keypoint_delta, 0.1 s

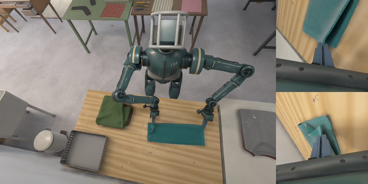R -2 1187 281, -9 75 -66, 18 66 73, 2. L 405 1183 244, -16 74 -66, -4 66 75, 3. Base. Camera 2035, -10 90 43, 99 11 0

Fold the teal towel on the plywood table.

R499503502500497497501503504 L501503502500496495499502502
